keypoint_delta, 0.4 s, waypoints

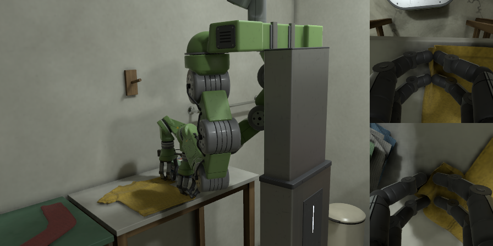R -96 566 1529, 0 100 0, -40 0 -92, 7, tips 19 -13 145, 18 10 144, -18 11 144, -18 -10 144. L 0 567 1334, 0 100 0, -77 0 -64, 0, tips 18 9 143, 18 -6 142, -18 -6 142, -18 8 142. Base. Camera 579, -1 20 98, 100 4 0

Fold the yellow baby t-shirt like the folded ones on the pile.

R496504498497500494503500506t500529484i500464476m500463475r500537475 L496504496497500497503500503t500478487i500530480m500531480r500467479 B500500500
